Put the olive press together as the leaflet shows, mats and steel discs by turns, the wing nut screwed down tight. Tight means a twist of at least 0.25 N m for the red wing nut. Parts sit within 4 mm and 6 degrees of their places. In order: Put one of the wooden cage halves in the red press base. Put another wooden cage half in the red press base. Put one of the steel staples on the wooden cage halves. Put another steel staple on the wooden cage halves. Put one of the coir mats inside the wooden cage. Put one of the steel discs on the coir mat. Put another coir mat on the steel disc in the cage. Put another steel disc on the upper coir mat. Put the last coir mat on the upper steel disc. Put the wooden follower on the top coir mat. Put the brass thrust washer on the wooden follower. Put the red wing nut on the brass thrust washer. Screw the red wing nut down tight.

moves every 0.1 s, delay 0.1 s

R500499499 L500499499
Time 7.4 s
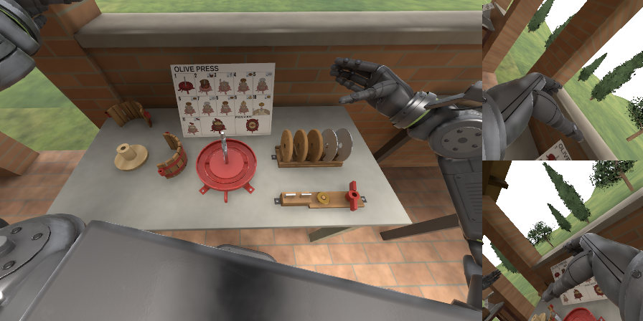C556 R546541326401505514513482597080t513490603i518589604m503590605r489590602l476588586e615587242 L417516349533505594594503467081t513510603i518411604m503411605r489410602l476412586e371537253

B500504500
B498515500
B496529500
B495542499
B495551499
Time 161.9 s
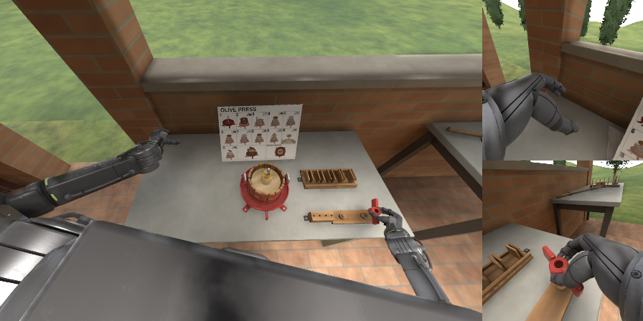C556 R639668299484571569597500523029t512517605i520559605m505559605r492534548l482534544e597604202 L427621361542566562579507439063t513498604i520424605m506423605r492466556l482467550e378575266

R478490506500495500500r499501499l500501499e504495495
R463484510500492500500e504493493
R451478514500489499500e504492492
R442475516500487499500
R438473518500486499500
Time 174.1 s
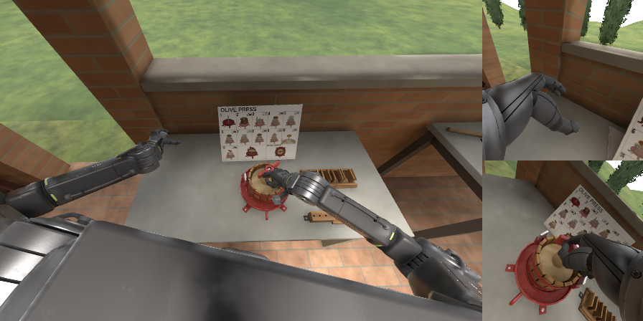C556 R524637316490599496469500595000t528566579i524589603m505534554r492531550l481532546e597603254 L427621361542566562579507439063t513498604i520424605m506423605r492466556l482467550e378575266

R507499536
R519499532i501502499
R530499524
R537500513i500503499
R539500499i499504498
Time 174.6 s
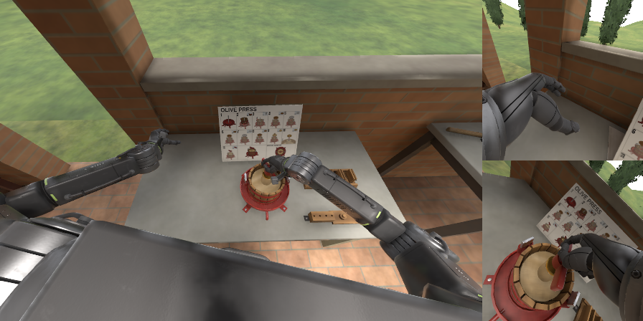C556 R530637330490599496468500595000t528566579i526590603m505534554r492531550l481532546e598600258 L427621361543566562579507439063t513498604i520424605m506423605r492466556l482467550e378575266

R538500487i499504499
R531500475i498502499
R522501466
R508501461
R495501461
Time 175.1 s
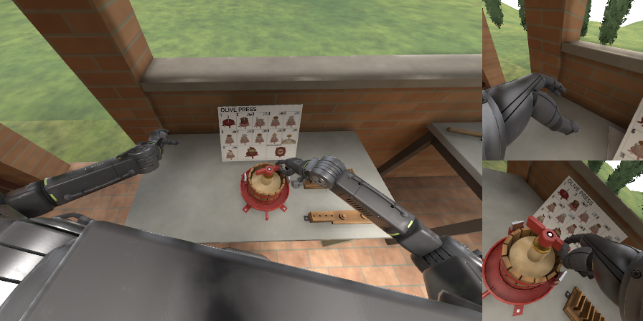C556 R542637322490599497468500595000t528566579i524596600m505534554r492531550l481532546e608595246 L427621361543566562579507439063t513498604i520424605m506423605r492466556l482467550e378575266

R482500466i499498501
R472500473e491511498
R465500484i500497501
R461501497i501496502
R467500504i502496502
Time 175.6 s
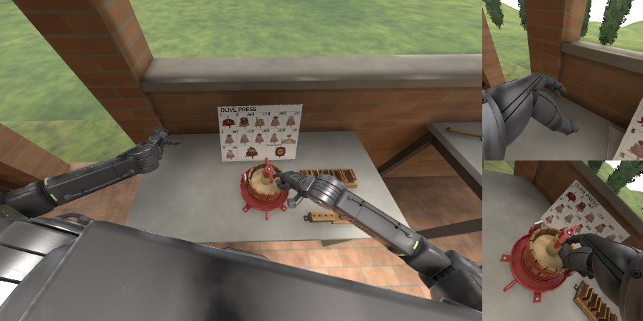C556 R533637311490599497469500595000t528566579i522594601m505534554r492531550l481532546e604600245 L427621361542566562579507439063t513498604i520424605m506423605r492466556l482467550e378575266

R479500504
hold
Ri501500500
R501499499
Ri501502499
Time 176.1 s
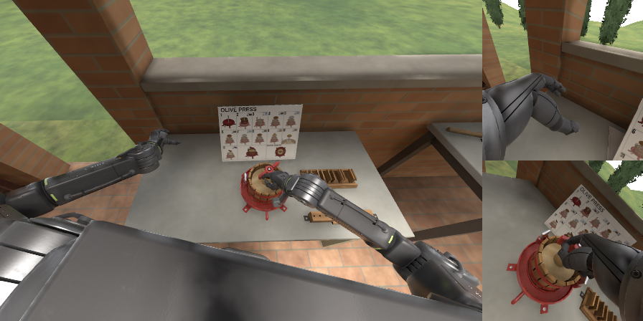C556 R526637312490599497469500595000t528566579i524590603m505534554r492531550l481532546e600603248 L427621361542566562579507439063t513498604i520424605m506423605r492466556l482467550e378575266

hold
Ri500502499
R497500506i500503499
R490500517
R488500528i500504498
R493500536
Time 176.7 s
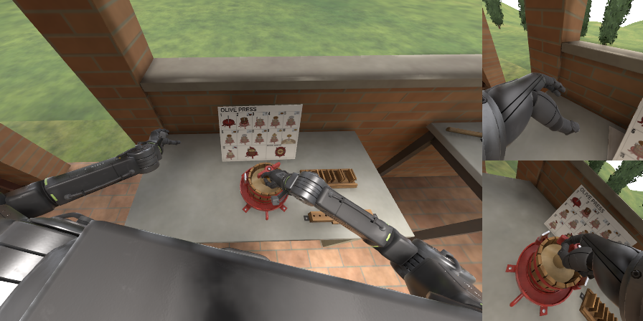C556 R524638316490599497468500595000t528566579i524590603m505534554r492531550l481532546e596604253 L427621361542566562579507439063t513498604i520424605m506423605r492466556l482467550e378575267

R505500537
R518499533
R529500524i499502500
R537500514
R539500501
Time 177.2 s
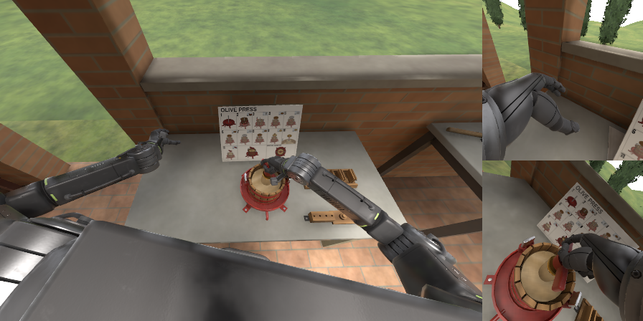C556 R531638330490599496468500595000t528566579i525594601m505534554r492531550l481532546e597601257 L427621361543566562579507439063t513498604i520424605m506423605r492466556l482467550e378575266

R538500489
R532500477i499500500
R523500467i499500500e525487471
R510500462i499499500e519490473
R497501460i499498501
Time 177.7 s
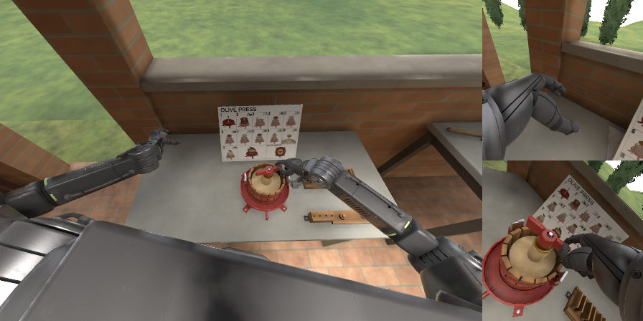C556 R542638322490599497468500595000t528566579i524596601m505534554r492531550l481532546e608596246 L427621361543566562579507439063t513498604i520424605m506423605r492466556l482467550e378575266

R483501464i499497501
R473501471i500495502
R465500483
R462500496i501495501
R463500509i502497501
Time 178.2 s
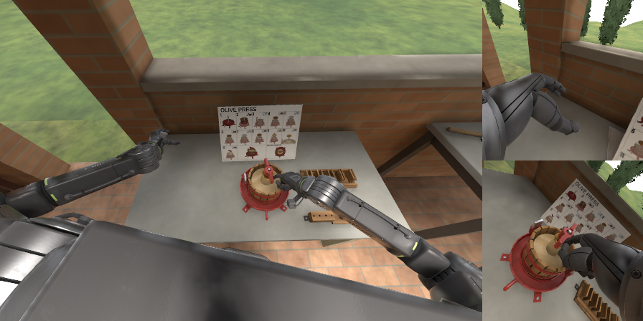C556 R533638311490599497469500595000t528566579i522592602m505534554r492531550l481532546e603601244 L427621361542566562579507439063t513498604i520424605m506423605r492466556l482467550e378575266

R468500521
R478500530i502499500
R490500536i502502499
R503500536
R516499534i501505499
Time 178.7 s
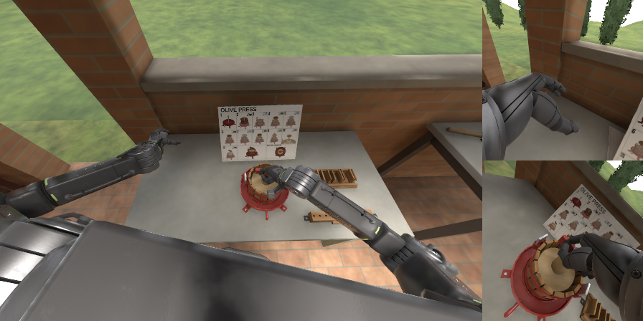C556 R523639322491599496468501595000t528566579i525588603m505534554r492531550l481532546e594605255 L427622361542566562579507439063t513498604i520424605m506423605r492466556l482467550e378575266

R528499526i500505499
R536499516
R540500503i499503499
R539500490i498502499
R533500477e527486475
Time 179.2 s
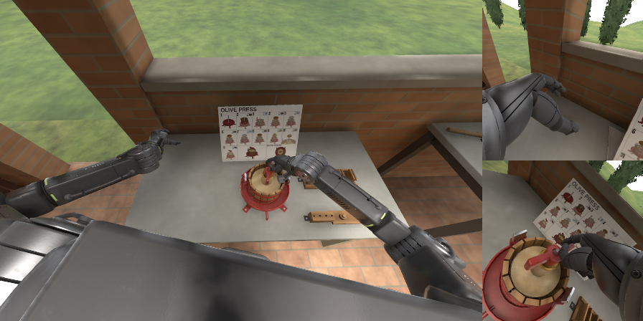C556 R535639330490599497468500595000t528566579i526594601m505534554r492531550l481532546e601600253 L427622361543566562579507439063t513498604i520424605m506423605r492466556l482467550e378575266

R524500468i498500500e525487472
R511501462i498498501e519491472
R498501461
R485501464i499496501
R474501471i500496501
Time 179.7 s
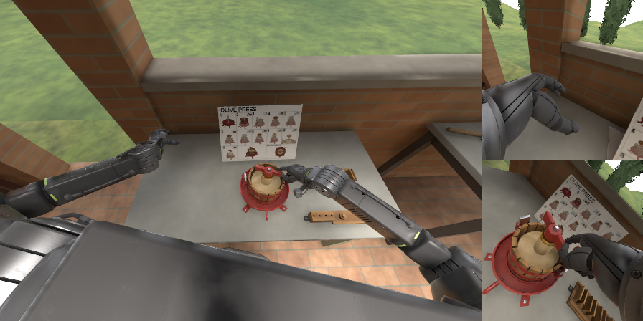C556 R541639316490599497469500595000t528566579i523595601m505534554r492531550l481532546e608597242 L427621361543566562579507439063t513498604i520424605m506423605r492466556l482467550e378575266

R474500480i501496501
R482500489i501497501
Ri502496502
Ri502498501
R499499498
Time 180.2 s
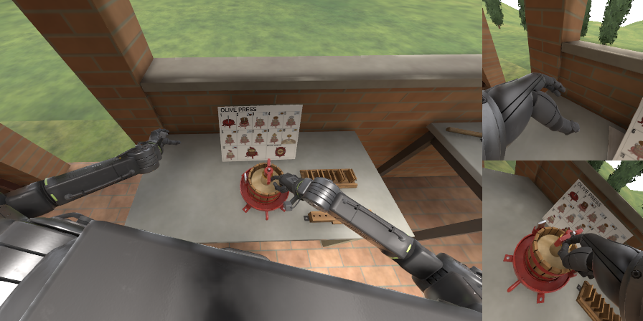C556 R534639310490599497469500595000t528566579i523590603m505534554r492531550l481532546e605600242 L427621361542566562579507439063t513498604i520424605m506423605r492466556l482467550e378575266

Ri502501500
hold
R499499499
R497499499
R495499499
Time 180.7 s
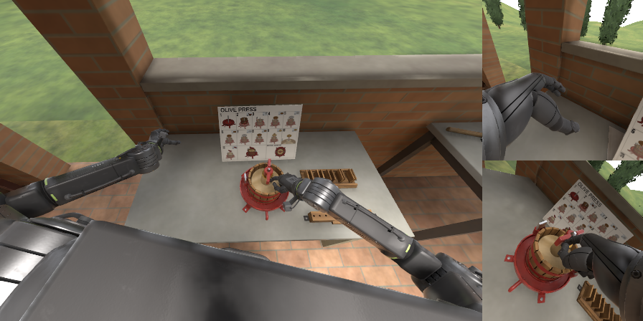C556 R534639310490599497469500595000t528566579i524590603m505534554r492531550l481532546e604601242 L427621361542566562579507439063t513498604i520424605m506423605r492466556l482467550e378575266

R494499499i501502499
R493499499
R493500500
R493500500i501503498
R493500501i501504498
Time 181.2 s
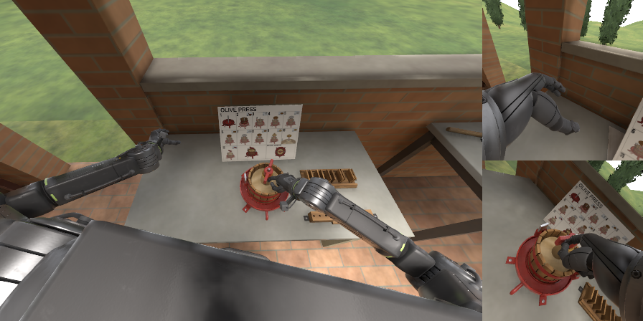C556 R531639310490599497469500595000t528566579i524590603m505534554r492531550l481532546e602602244 L427621361542566562579507439063t513498604i520424605m506423605r492466556l482467550e378575266

R493500501
R493499502
R493499502
R493499503
R494500503i502502499
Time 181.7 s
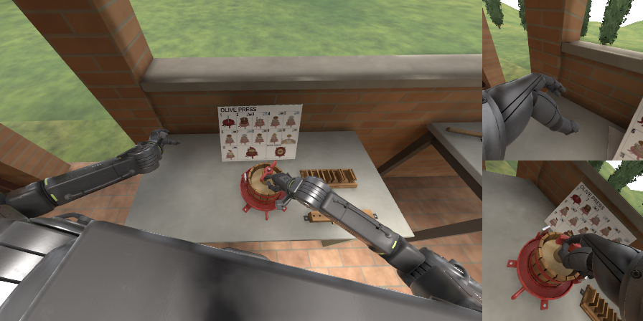C556 R528639311490599497469500595000t528566579i524591602m505534554r492531550l481532546e600604246 L427621361542566562579507439063t513498604i520424605m506423605r492466556l482467550e378575266

R494500503
R494500503
R494500504i502503500
R494500505i503504499
R493500506i504507498
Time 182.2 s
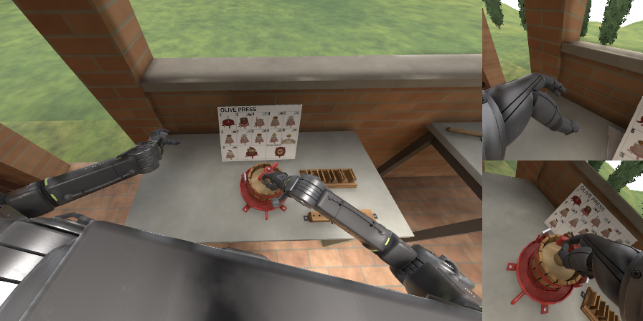C556 R525639313490599497469500595000t528566579i522587604m505534554r492531550l481532546e597605248 L427621361542566562579507439063t513498604i520424605m506423605r492466556l482467550e377575267

R493501506i505511496
R493501507
R499501499i507516494
Ri508519493
R499501498i508520493
